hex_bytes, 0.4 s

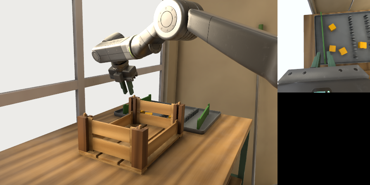R -41 224 1027, 22 90 38, 87 0 -50, 21. Base. Camera 331, 0 22 98, 100 -2 0

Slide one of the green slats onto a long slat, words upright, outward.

7AD806A5D8147FB80DCF8800800800
